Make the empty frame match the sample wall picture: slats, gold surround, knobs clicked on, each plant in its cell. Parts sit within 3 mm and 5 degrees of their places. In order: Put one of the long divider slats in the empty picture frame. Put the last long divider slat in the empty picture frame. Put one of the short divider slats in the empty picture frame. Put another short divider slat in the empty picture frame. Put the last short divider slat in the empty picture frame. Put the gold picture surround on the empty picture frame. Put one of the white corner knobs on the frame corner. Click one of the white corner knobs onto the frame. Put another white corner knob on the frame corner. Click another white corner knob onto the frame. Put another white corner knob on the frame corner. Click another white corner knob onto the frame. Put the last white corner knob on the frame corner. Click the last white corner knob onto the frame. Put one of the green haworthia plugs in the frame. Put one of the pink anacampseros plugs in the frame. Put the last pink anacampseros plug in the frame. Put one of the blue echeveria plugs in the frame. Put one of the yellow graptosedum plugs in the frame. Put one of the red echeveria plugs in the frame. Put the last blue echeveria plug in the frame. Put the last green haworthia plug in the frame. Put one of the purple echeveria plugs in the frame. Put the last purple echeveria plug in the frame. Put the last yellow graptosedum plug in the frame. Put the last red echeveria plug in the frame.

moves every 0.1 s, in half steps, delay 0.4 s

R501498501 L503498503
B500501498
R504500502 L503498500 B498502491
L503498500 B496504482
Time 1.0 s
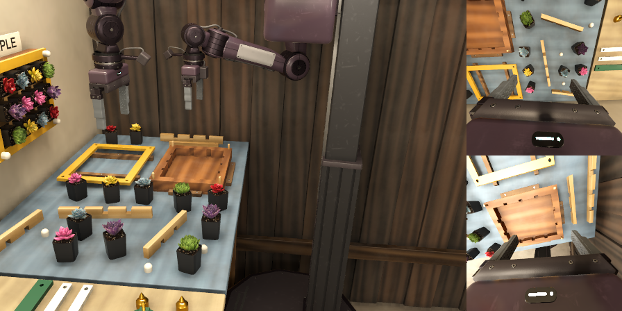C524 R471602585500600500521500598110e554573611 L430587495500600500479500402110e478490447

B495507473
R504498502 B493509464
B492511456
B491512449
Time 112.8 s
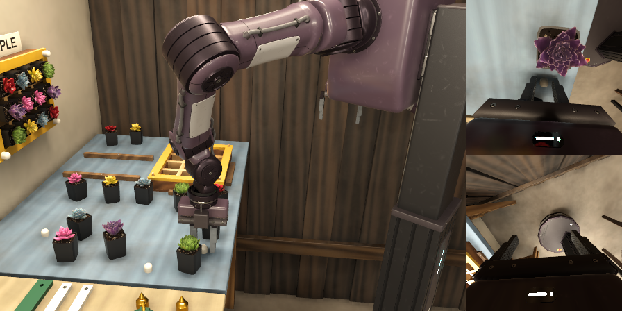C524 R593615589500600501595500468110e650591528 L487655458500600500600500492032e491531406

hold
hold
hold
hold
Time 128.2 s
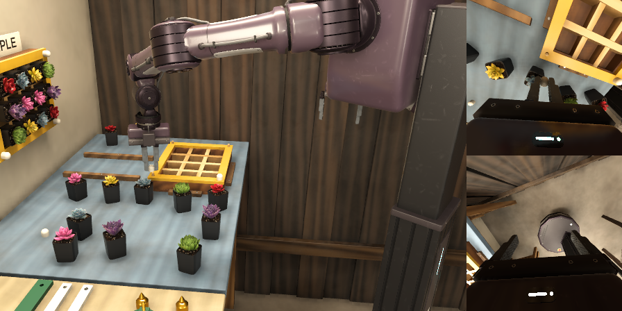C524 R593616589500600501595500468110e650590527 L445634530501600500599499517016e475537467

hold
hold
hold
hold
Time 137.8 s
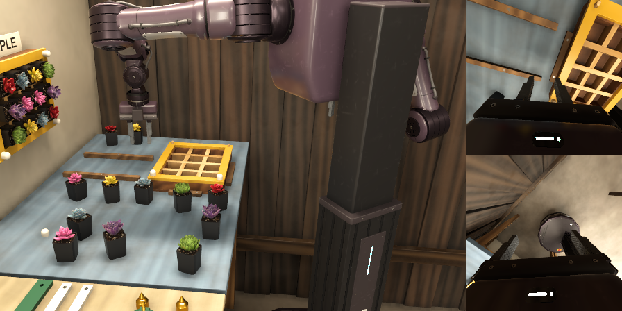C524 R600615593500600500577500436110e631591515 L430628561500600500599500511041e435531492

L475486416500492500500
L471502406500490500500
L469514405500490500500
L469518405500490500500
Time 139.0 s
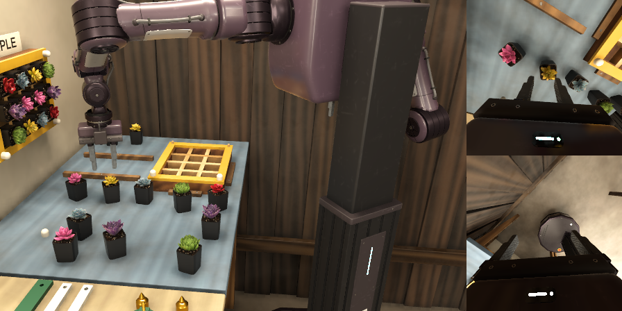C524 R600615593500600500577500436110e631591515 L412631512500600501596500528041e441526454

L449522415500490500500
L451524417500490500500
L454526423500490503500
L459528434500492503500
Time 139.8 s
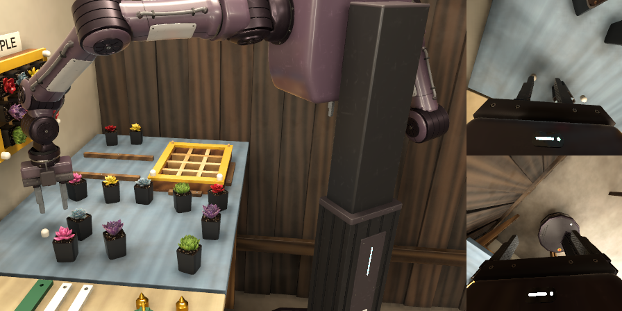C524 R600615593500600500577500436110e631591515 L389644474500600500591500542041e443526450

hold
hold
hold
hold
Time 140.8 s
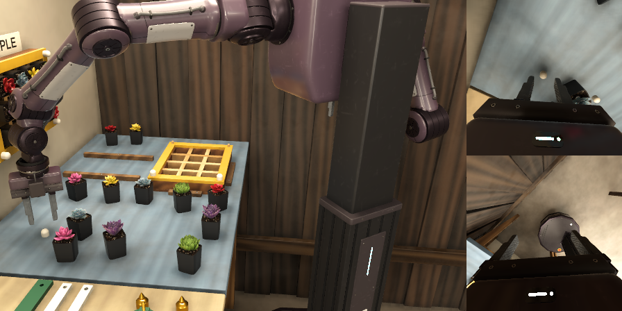C524 R600615593500600500577500436110e631591515 L388647472500600500591500542041e441528453

L503508497
hold
hold
L501496499501500501460
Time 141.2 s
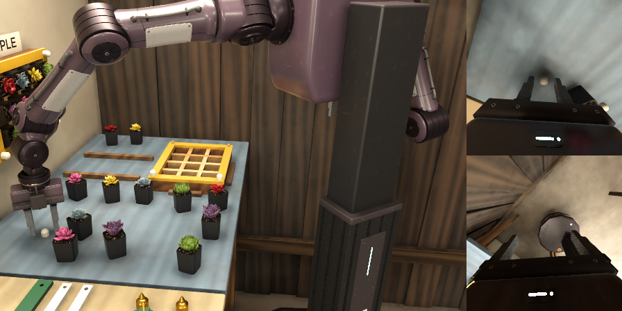C524 R600615593500600500577500436110e631591515 L387655471501600500591500542041e440531457

L501498501500500500460
L503498500500500500460
hold
L501496499499498501470
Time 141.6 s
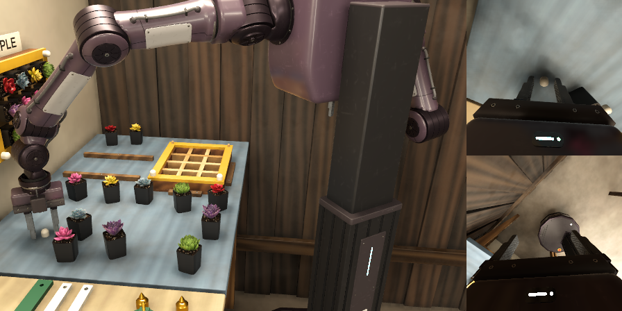C524 R600615593500600500577500436110e631591515 L387655471500600500591500542041e440531457

hold
L503498500
hold
hold
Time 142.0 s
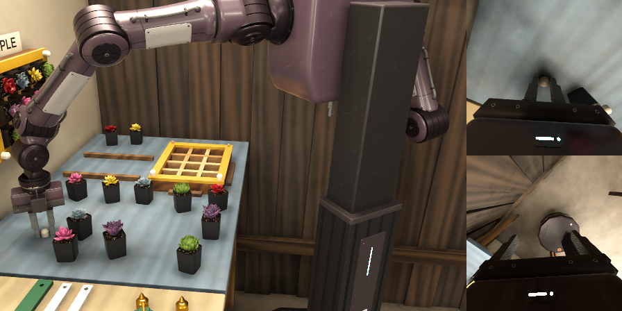C524 R600615593500600500577500436110e631591515 L387655471500600500591500542017e440531457

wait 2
L503488500
L506474503
L514450517
L525432532
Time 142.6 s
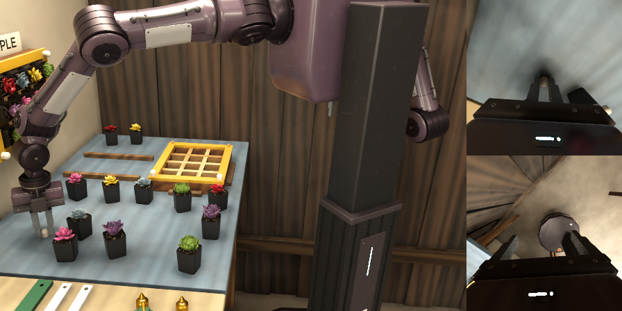C524 R600615593500600500577500436110e631591515 L387655471500600499591500543017e440531457

L540436550
L551448568
L556460579
L559470585
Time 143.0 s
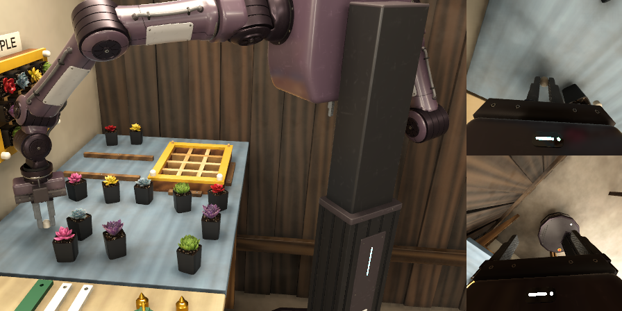C524 R600615593500600500577500436110e631591515 L391643477499600500590501543017e442526451

L558476586
L556476587
L553476590
L550478593
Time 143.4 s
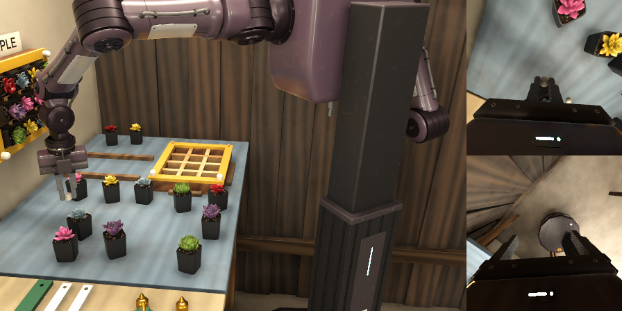C524 R600615593500600500577500436110e631591515 L403635495500600499591501543017e444524448

L549482594
L548482593
L546482594
L543484594e480510572
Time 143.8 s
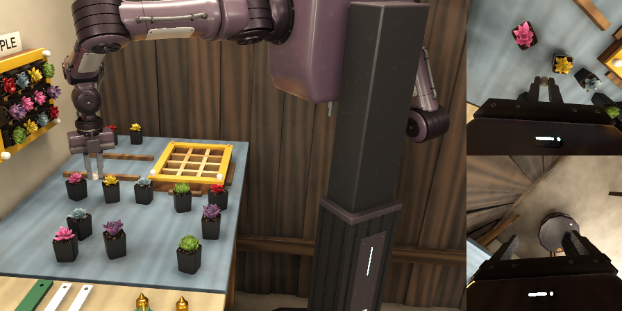C524 R600615593500600500577500436110e631591515 L413631512500600500590500543017e441526454

L542486596e483510580
L540484597
L543486597
L542486596
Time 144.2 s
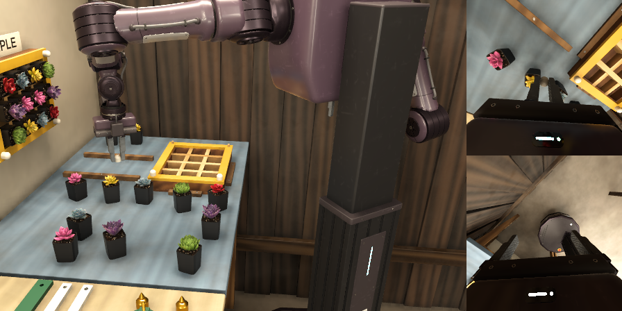C524 R600615593500600500577500436110e631591515 L423628534500600499591500542017e436530468

L542486596
L542486598e511500595
L543486597e516488595
L542486596e523480597
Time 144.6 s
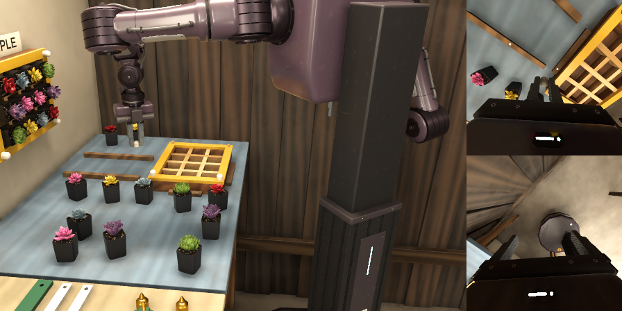C524 R600615593500600500577500436110e631591515 L431625555500600499590500543017e435533487

L542488596e533476604
L540492594e543470603
L538508588e552482594
L531528576
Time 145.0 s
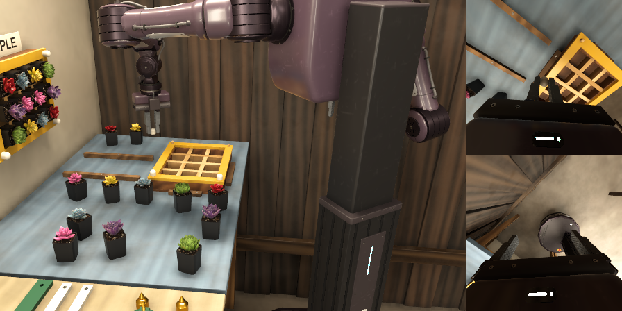C524 R600615593500600500577500436110e631591515 L441622580500600499590500543017e438531508

L522554551
L511572526
L504558507
L501532499
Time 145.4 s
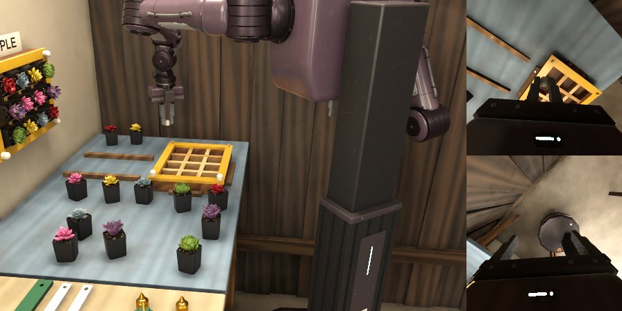C524 R601615594500600500577500436110e631590514 L448625597500600499590500543017e449528529

L500512497
hold
hold
hold
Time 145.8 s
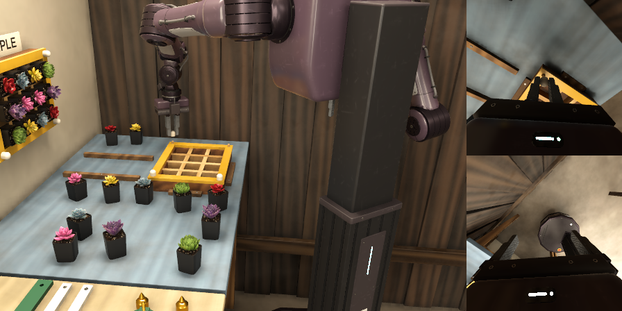C524 R600616594500600500577500436110e631590514 L450637601500600499590500543017e455535535

hold
L502498496
hold
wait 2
L500500497
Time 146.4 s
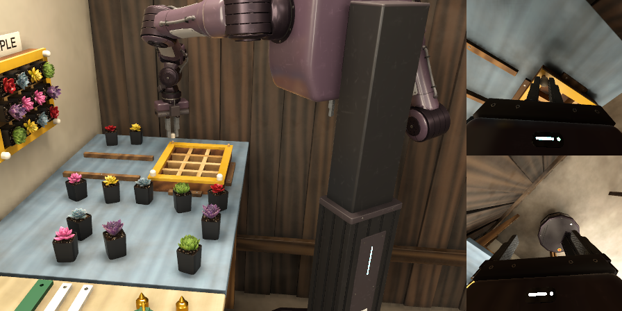C524 R601616594500600500577500436110e631590514 L450638601500600499591500542017e455535535

L500504497
L502512496
L502516496
L502518496
L502516496
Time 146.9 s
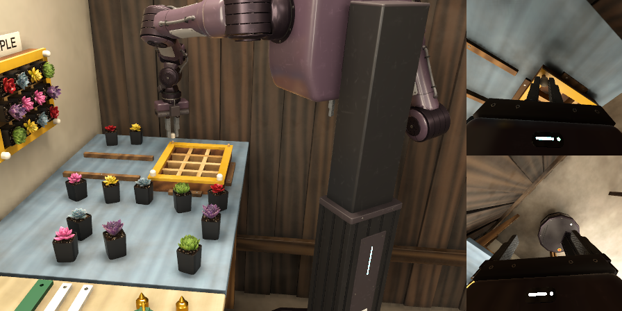C524 R601616593500600500577500436110e631590514 L450638601500600500590500543017e455536535

L502512496
L502508496
hold
hold
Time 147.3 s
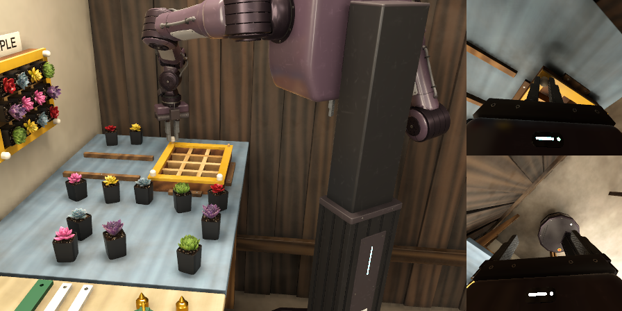C524 R601616593500600500577500436110e631590514 L450642601500600500590500543017e456538535

hold
L502502496501500499510
L502502496501500499507
hold
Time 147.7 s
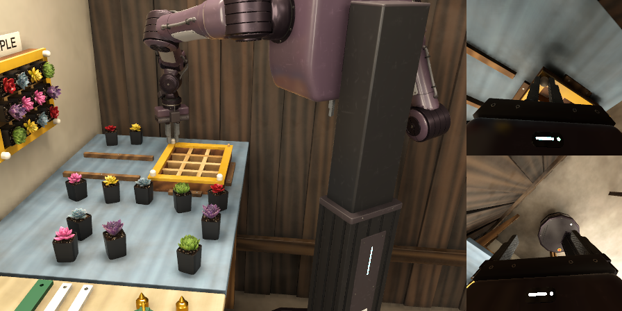C524 R601616593500600500577500436110e631590514 L450643601500600500590500543017e456538535

hold
L501492499
L501482499
L501476499
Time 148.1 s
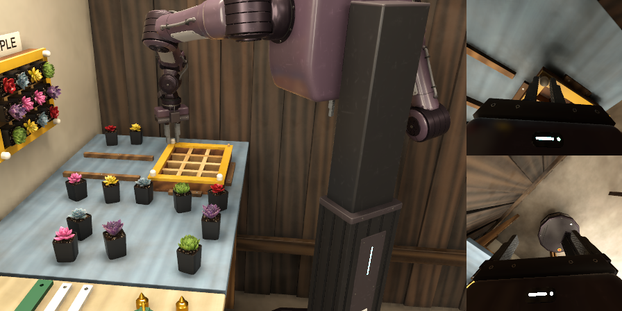C524 R600616594500600500577500436110e631590514 L450643600500600500590500543027e456539535

L501474499
L501480499
hold
L501496499
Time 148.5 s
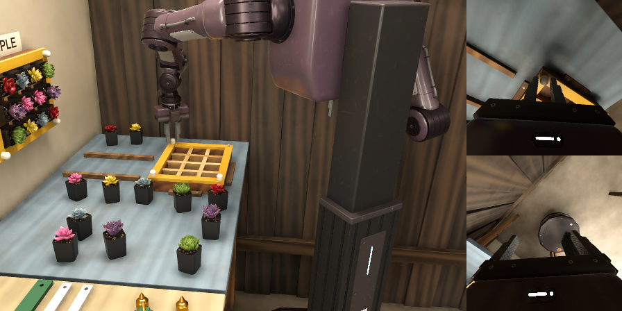C524 R601615593500600500577500436110e631590514 L450640601500600500591500542024e455537534

L501498499500502500476
hold
hold
hold
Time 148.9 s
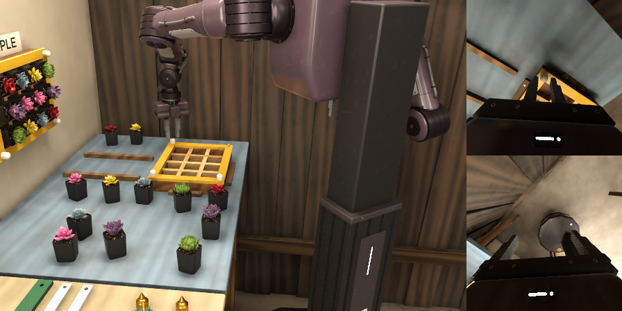C524 R601616593500600500577500436110e631590514 L450638601500600500590500543024e454536534

hold
hold
hold
L502500496
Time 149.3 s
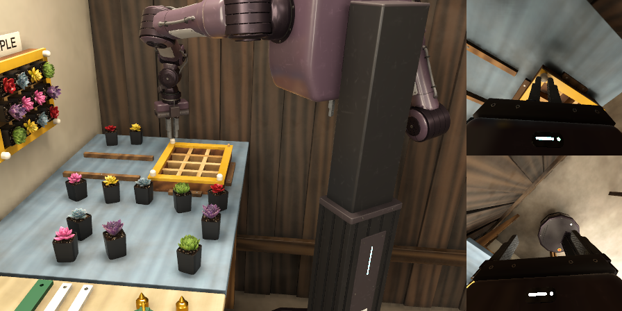C524 R601615593500600500577500436110e631590514 L450638601500600500591500542000e454536534

L502502496
L500508497
L501514499
L501518499
L502524496
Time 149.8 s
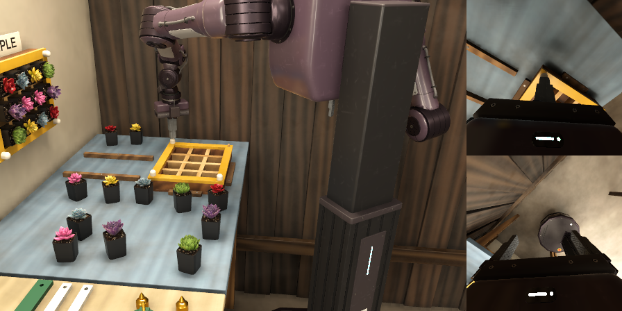C524 R601616593500600500577500436110e631590514 L450638601500600500591500542000e454536534

L502526496
L502528496
hold
hold
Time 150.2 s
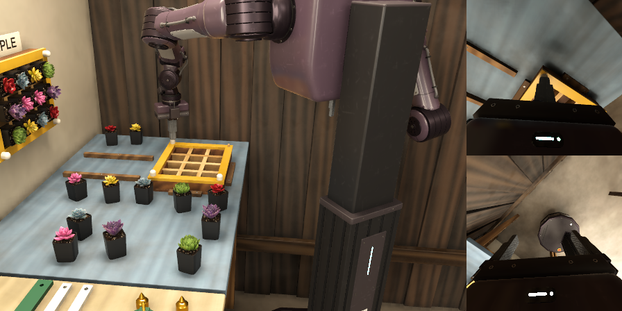C524 R601615593500600501577500436110e631590514 L450639601500600501591500542000e455537535

L502518496
L502504496
L500474492
L498444483500500500531
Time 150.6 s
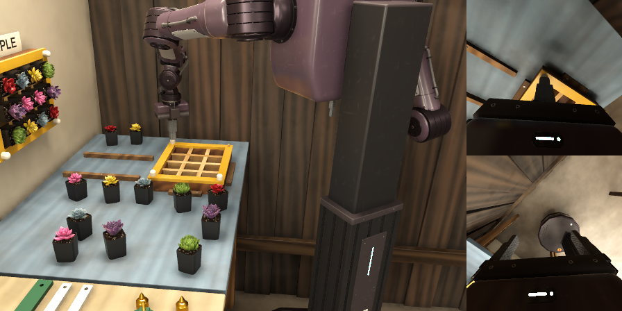C524 R601616593500600501577500436110e631590515 L450639601500600501591500542000e455537535

L492436460
L487452432500502500500
L481472413
L477488406500504500500
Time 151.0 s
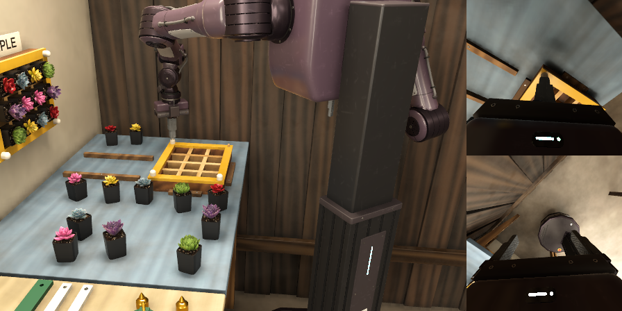C524 R600616594500600500577500436110e631590515 L449632599500600500591500542000e452533532

L475494405
L477494406500504500500
L478494405
L479494403499502499500
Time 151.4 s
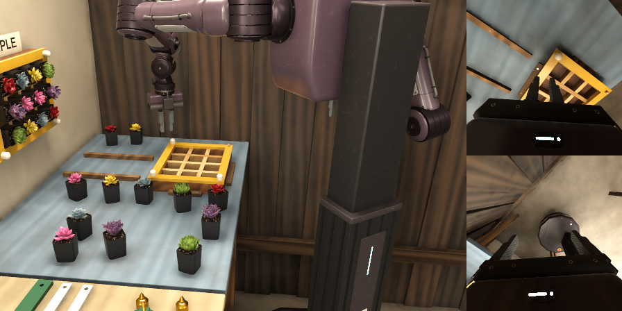C524 R601615593500600500577500436110e631590514 L445627582500600500592500540031e441528514

L481500410499504499500
L483508425
L488510450
L495510474
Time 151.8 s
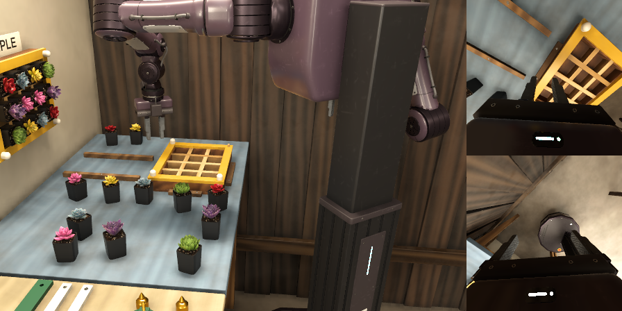C524 R600615593500600500577500436110e631590514 L440626561500600501592500538031e435527494

hold
hold
hold
L501498499
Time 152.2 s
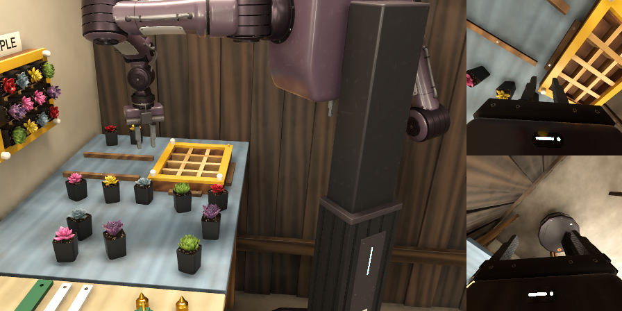C524 R600615593500600500577500436110e631590515 L436628550500600500593500537031e434527483

B499500501
B494499511
B486498527
B479498540
B478498541
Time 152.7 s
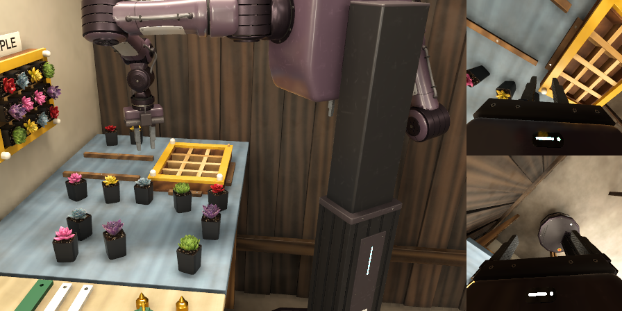C524 R600615593500600500577500436110e631590514 L436628549500600500593500537031e434527483

B484499529
hold
hold
hold
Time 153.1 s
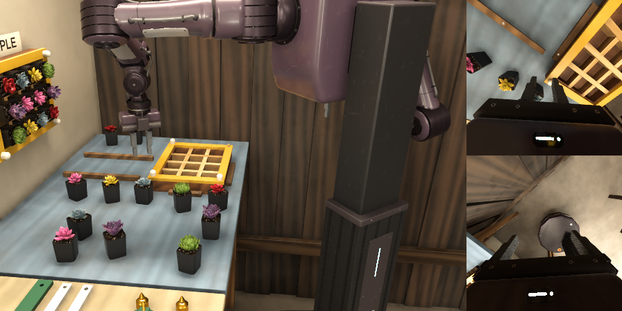C524 R595615590500600501583500444110e633590514 L436628529500600500588500547031e441527462

hold
hold
hold
hold
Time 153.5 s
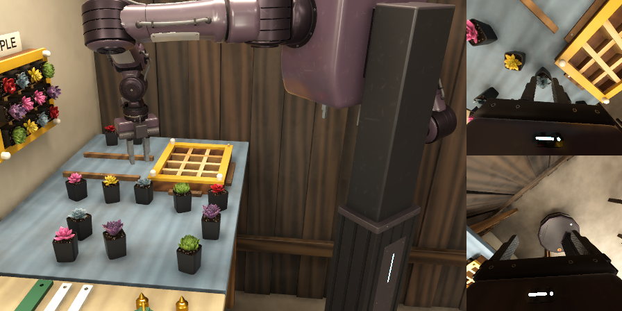C524 R594615589500600501584500446110e634590515 L437628525500600500588500548031e442527460

hold
hold
hold
L502502484
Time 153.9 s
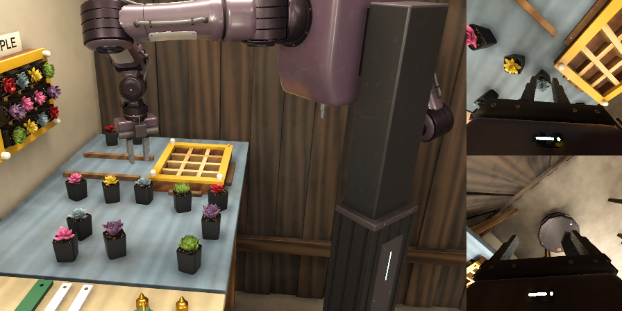C524 R594615589500600501584500446110e634590514 L436628525500600500588500548031e442527459

L499508465
L496518435500502500500
L492526411500504500500
L489532399500504500500
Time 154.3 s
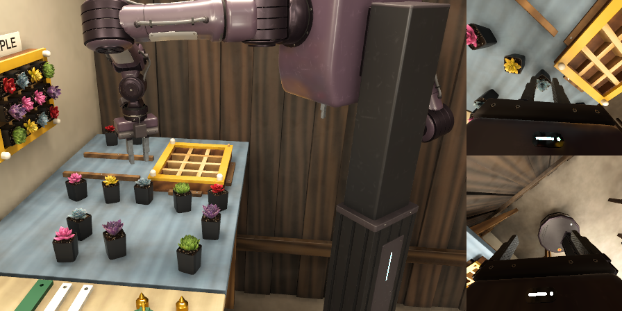C524 R594616589500600500584500446110e634590515 L436628525500600500588500548031e443527458

L488532398500504500500
L488532398500504500500
L491532398500504500500
L491530401501504501500
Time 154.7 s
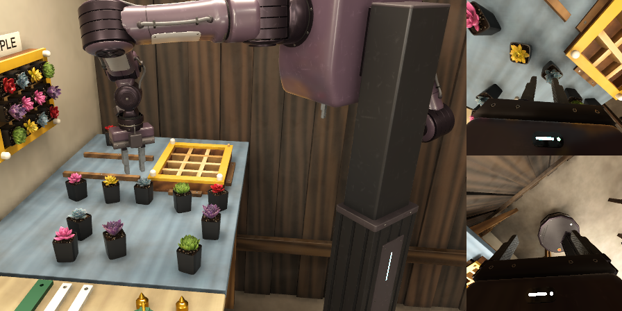C524 R594615589500600500584500446110e634590515 L434634507500600500589500546031e446527444

L491528406
L493522429499502501500
L497512459
L500504483
